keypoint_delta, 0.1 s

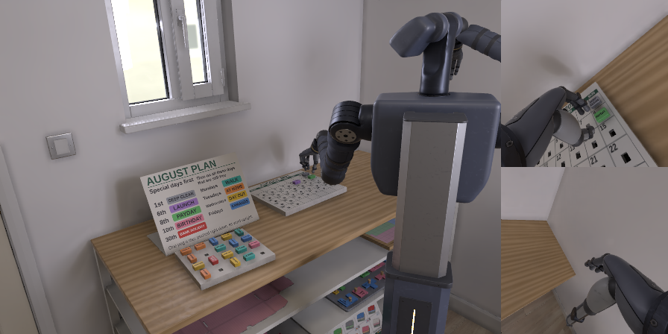R 753 229 1513, 0 100 0, 39 0 92, 96, tips 15 -12 123, 21 106 124, 4 106 125, -13 107 122, -28 104 102. L 257 663 1753, -4 100 6, 53 7 -85, 30, tips 15 -25 124, 24 -69 125, 7 -70 125, -10 -41 61, -21 -39 55. Base. Camera 745, -2 34 94, 100 6 0

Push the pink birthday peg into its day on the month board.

R499500499 L482493461500501494505500507t500500500i500500500m500500500r500500503l500500503 B500500500
